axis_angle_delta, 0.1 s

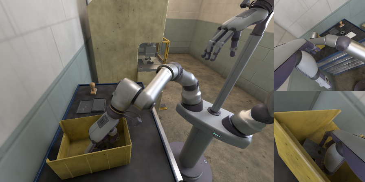R 743 -232 975, -4 0 -100, 98 -22 -4, 17, tips 17 23 116, 26 80 114, 5 33 87, -11 29 78. L 316 -58 1301, 0 0 -100, -87 50 0, 106, tips 17 12 136, 28 -115 137, 5 -116 138, -18 -116 134. Camera 864 33 1437, -61 -56 -57, -70 72 4

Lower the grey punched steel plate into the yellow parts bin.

right position: 0.0 0.1 1.6; gripper: 0.2; thumb: 0.1 1.2 -0.4; index: -0.1 -1.2 -0.7; middle: 0.0 0.0 0.0; ring: 0.0 0.0 -0.2
left position: 0.0 0.0 0.0
